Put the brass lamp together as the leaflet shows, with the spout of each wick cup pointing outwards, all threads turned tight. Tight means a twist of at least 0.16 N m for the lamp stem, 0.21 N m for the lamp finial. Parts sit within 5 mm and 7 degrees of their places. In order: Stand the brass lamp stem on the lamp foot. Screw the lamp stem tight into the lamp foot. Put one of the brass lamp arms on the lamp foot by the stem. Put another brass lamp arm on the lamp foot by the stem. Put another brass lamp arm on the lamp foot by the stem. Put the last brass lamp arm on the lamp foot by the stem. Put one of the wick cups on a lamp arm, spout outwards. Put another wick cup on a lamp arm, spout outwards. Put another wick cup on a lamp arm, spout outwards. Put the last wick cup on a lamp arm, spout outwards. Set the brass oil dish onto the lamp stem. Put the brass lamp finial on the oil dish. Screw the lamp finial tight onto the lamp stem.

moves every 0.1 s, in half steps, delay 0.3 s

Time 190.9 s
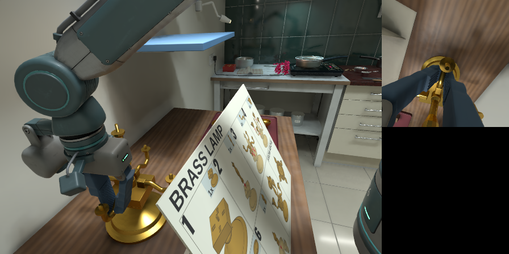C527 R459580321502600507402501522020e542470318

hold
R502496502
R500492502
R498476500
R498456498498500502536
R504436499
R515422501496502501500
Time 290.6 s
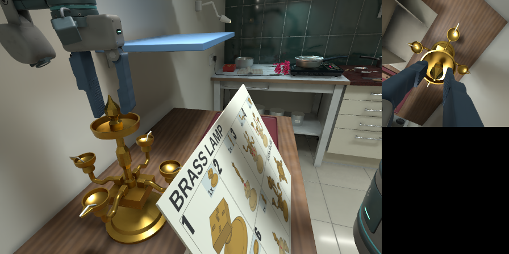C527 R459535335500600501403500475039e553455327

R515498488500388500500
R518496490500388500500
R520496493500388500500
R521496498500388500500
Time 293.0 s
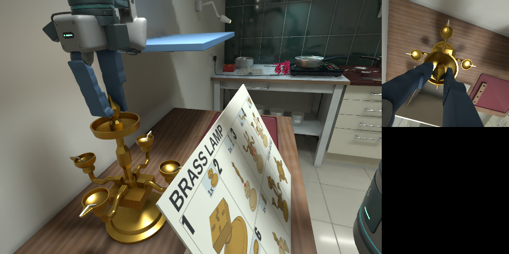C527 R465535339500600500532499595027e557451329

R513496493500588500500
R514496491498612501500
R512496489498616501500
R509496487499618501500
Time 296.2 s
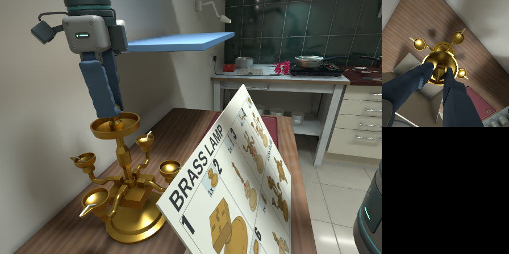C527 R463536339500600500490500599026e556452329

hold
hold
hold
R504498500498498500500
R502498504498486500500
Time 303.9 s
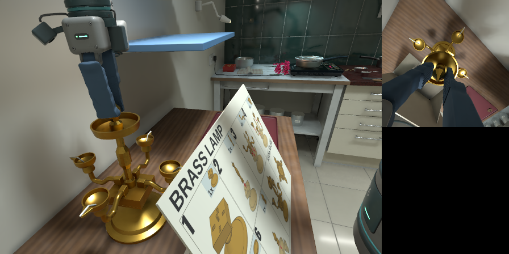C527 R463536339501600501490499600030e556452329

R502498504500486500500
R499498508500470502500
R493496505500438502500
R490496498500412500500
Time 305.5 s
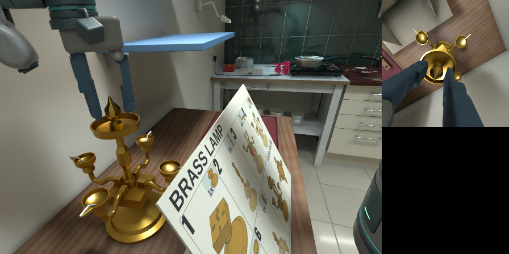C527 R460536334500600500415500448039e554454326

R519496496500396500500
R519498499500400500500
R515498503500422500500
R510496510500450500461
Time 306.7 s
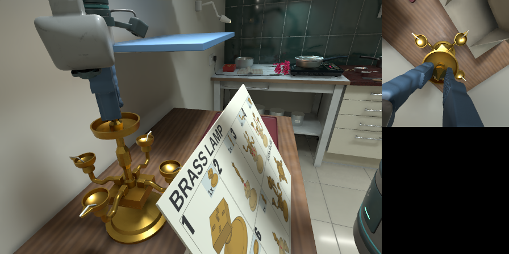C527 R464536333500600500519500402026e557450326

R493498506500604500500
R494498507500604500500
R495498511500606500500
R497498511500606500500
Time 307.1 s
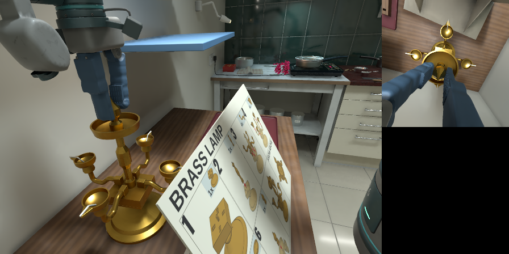C527 R462536333500600500451500413026e555453326

R499498512502606501500
R502498512502604501500
R503498513500604500500
R506498512500602500500
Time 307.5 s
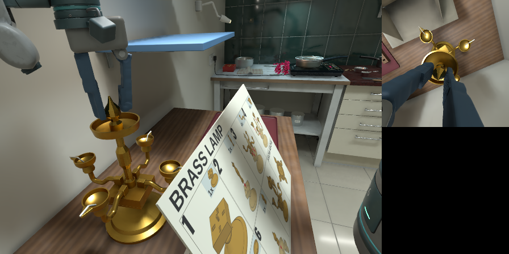C527 R460536335500600500404500470026e554454327

R506498509500592500500
R507498508499578498500
R506498506500560500500
R505498504500546500500
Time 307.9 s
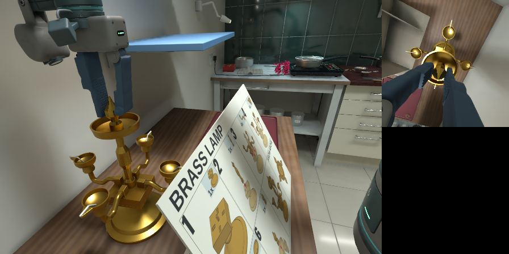C527 R461536338500600500409500542026e554454328

R504498502500530500500
R504498501499516499500
hold
hold
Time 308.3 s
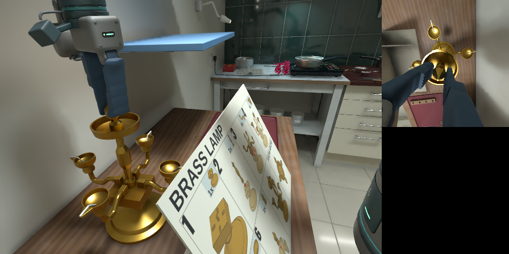C527 R461536339500600500433500575027e555453328

hold
R504498501500520500500
R506498502500538500500
R508498503500540500500
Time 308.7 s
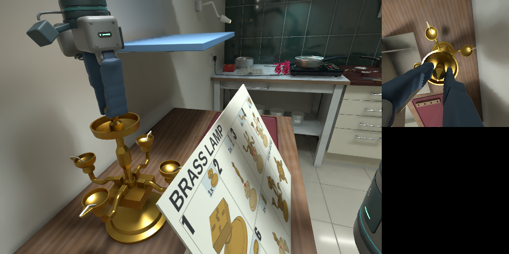C527 R462536339500600500436500577026e555453329

R505498503499532497500
R505498503499520497500
R504496502500510500500
R504496502
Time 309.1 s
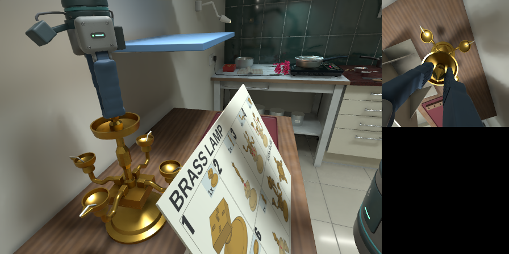C527 R462536339501600500456500590027e555453329

R504496502500502500500
hold
hold
R504496502500500500515
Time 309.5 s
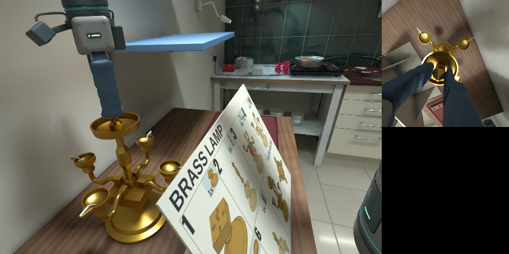C527 R462536339500600501459500591026e555453329

hold
hold
hold
hold
hold
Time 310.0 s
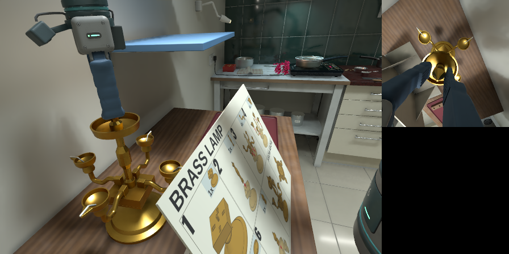C527 R462536339500600501459500591042e555453329

R502496501
R500494504
R501480507
R504464506499500502500
R512448503498500504500
R522444499499500506500
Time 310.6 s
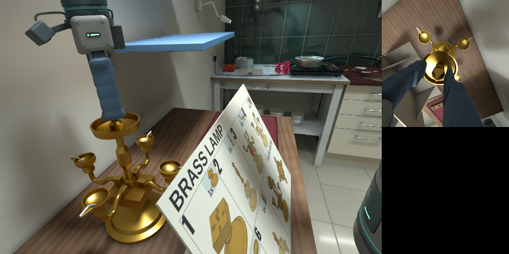C527 R462535340501600501459500591042e555453329

R541454497500500513500
R555466494502500519500
R569474494503500521500
R569478494503500523500
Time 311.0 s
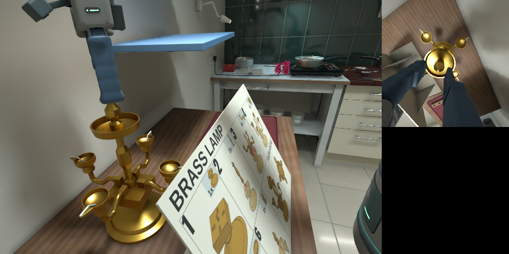C527 R464526340497600500459499591042e562445329

R562484495502500521500
R550486497500500515500
R532490497500500509500
R518494500
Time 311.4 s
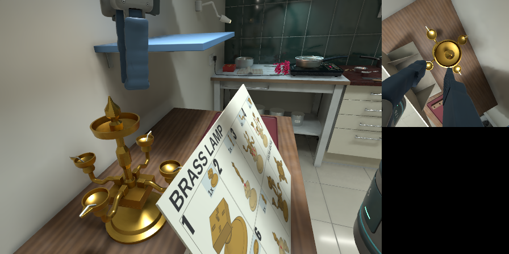C527 R477521339481598502460490591042e582431326

hold
hold
hold
R504496500
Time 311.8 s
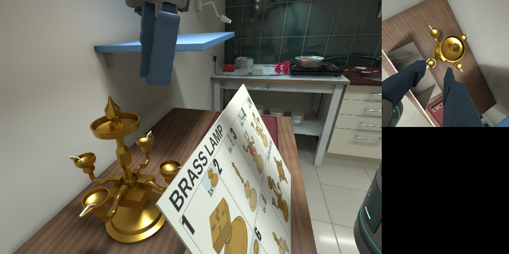C527 R483520338476597502460488591042e588428326

hold
hold
hold
hold
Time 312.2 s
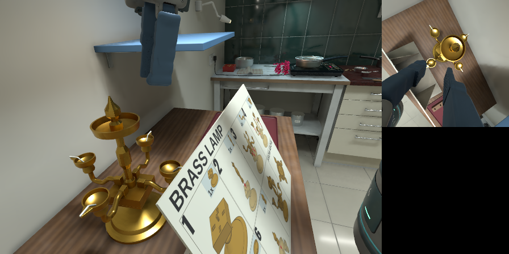C527 R483520338476597502460488591042e588428326

hold
hold
hold
hold
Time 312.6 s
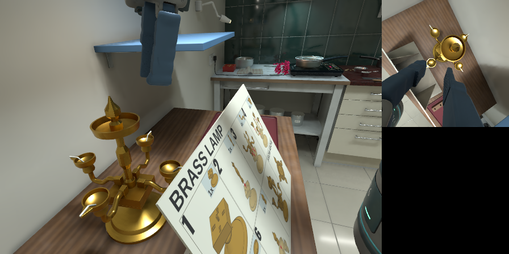C527 R483520338476597502460488591042e588428326

hold
hold
hold
hold
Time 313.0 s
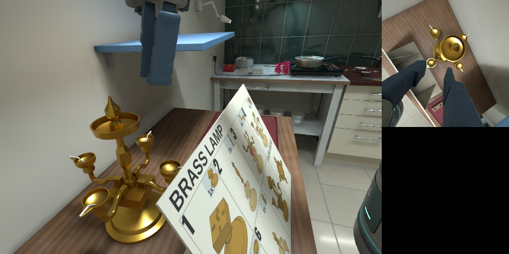C527 R483520338476597502460488591042e588428326

done
